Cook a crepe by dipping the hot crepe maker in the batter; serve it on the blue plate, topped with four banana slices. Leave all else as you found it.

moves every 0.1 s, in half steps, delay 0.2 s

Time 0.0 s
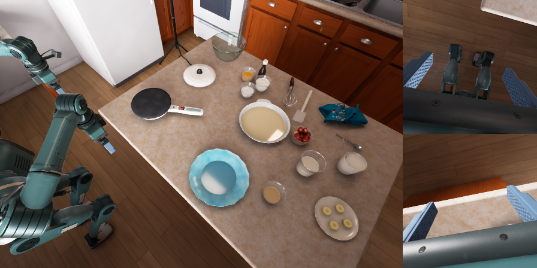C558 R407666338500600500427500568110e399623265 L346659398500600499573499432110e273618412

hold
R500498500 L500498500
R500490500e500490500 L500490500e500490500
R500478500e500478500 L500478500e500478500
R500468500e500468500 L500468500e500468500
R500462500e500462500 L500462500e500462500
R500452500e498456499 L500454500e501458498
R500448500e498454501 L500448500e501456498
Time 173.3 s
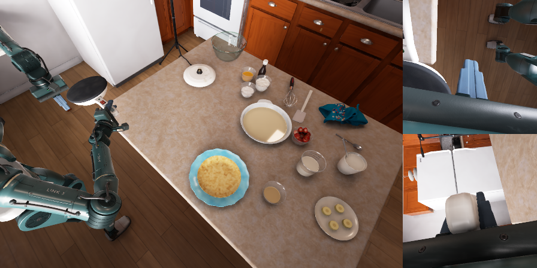C558 R396677396494514599515598487022e428651274 L358663379510599489426500433000e292591426

Re493512496 B507488498
Re493512496 B509483497
Re493512496 B512478496
R498494501508500510500e493510496 B514474496
R499494502509500513500 B516471496
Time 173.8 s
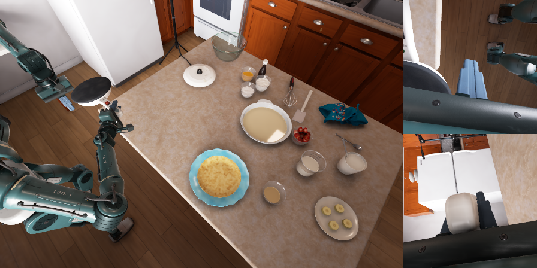C558 R401677395495514599515598487022e433651273 L364663378510599489426500433000e298592425

R500494500509500513500 B517468495
R498494499 B519466494
R498494499506500508500 B520464494
R498494501506500508500 B521463494
B521462494
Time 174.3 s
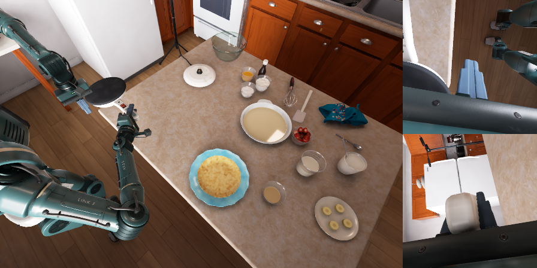C558 R423677390496511599511599490022e449652267 L385663374510599489424500435000e317591422

B520462494
B520463494
R498492501506500508500 B519464494
B518466495
B517469495
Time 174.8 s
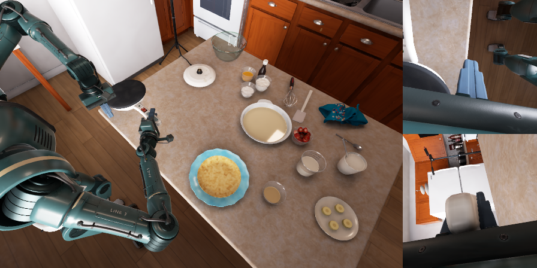C558 R447677384498510599510599490022e470652261 L409663369509599488423500436000e343591419

B515473496
B513477496
B510481497
B508486498
B505491499
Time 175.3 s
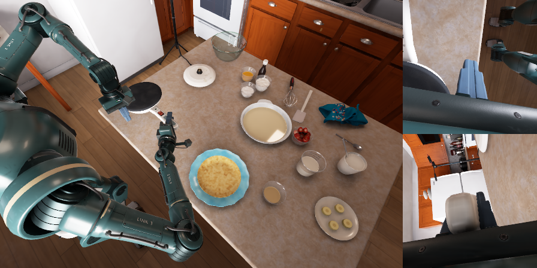C558 R466677379500510599509599490022e487652255 L427663364509599488422500438000e362591415

B503495499
hold
hold
hold
R498506501 L507502506500498500540
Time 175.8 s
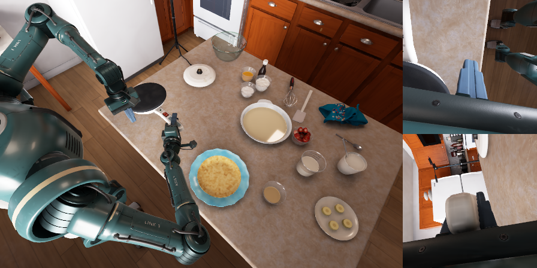C558 R470677378500510599509599490022e492652253 L431663363509599488422500438000e368591414

R497516503505500503500 L517508513500496500540
R495524505504500501500 L534516528500494500540
R493524504 L549522540500492500540
R493528502 L563526550500488500538
R495524503 L570528556501486498500e531524492
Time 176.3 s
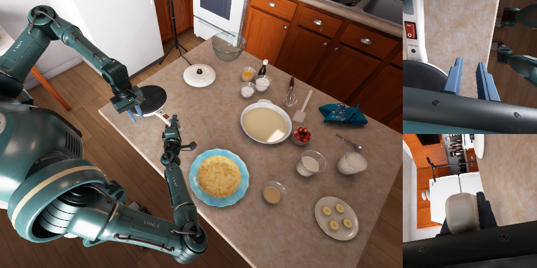C558 R469682378500511599511599489022e490655253 L436665368509599488424500435026e369593414

R498522501 L569528553501486498500e532522490
R498516501 L558524546501488498500e530522489
R496510501 L541518532501492498500e520520493
R498502501 L526510519501496498500e512508495
R498498501503500503500 L512504509e505500497
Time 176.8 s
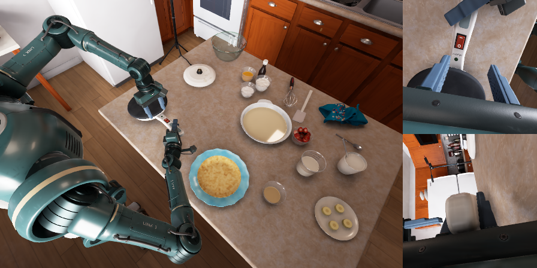C558 R469689378500510599511599490022e486661253 L453672381511599489431500427060e377600412

L503500503e502500499
hold
hold
L502502499499500498460
L505504497495500495460
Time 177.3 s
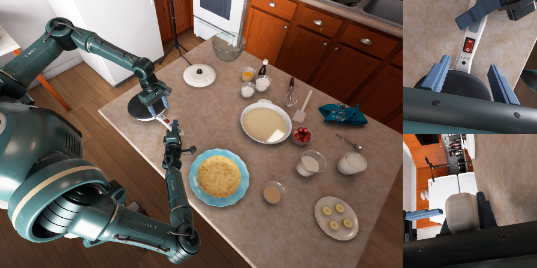C558 R469690378500510600510599490022e485662253 L455673383512599489432500426060e379601411

L507510496490502491460
L512516495487506486460
L515522491482506481460
L517524490480506480500
L512526493486504484500
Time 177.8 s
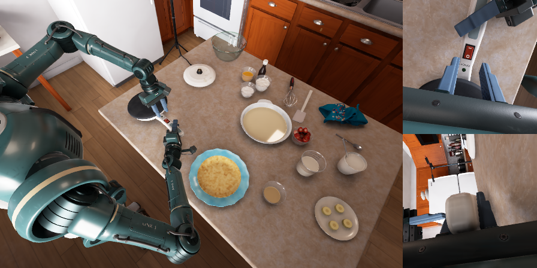C558 R469690378500510600510599490022e485662253 L457676382519596482430500428028e377605413

L510524494492502490500
L505520495
L503514497
hold
hold
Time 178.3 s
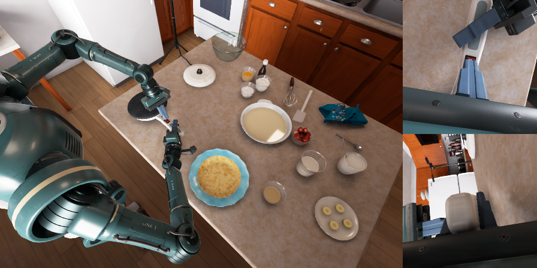C558 R469690378500510600510599490022e485662253 L460682380528592472429501430000e374614415

hold
L500502500
L500508500
L501512498
L501512498
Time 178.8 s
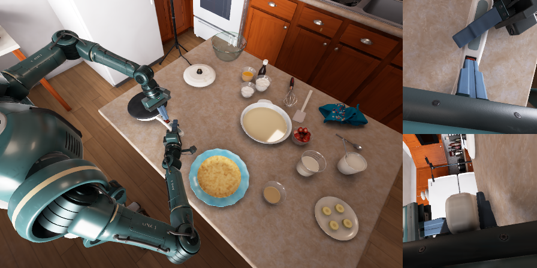C558 R469690378500510600510599490022e485662253 L460683380528592472429501430000e374614415

L501510498
L501510498
L501514498
R500498500505500505500 L500500500
hold
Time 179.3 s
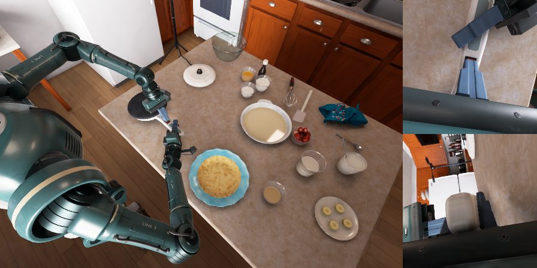C558 R469690378500510600510599490022e485662253 L460685380528592473429501430000e374616415

hold
hold
hold
hold
hold
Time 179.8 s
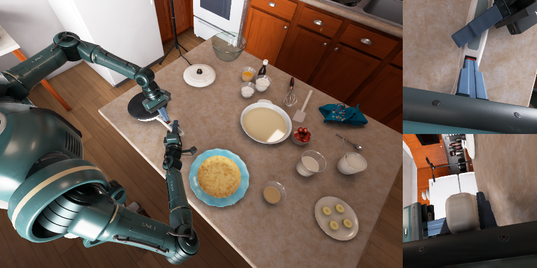C558 R469691378500509600509599491022e485663253 L460685380528592473429501430000e375616415

L500496500
L499492502501502502500
L494492509508502510500
L488496515516500517540
L483502518522500520540
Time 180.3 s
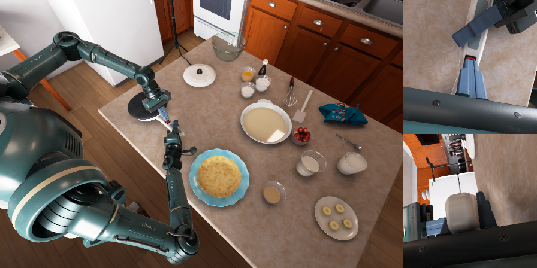C558 R469691378500509600509599491022e485663253 L460684380526593473428500431000e375615415

L480504520524500521540
L483504516518500517540
L491502512511500511540
L495502505505500505535
L498502501
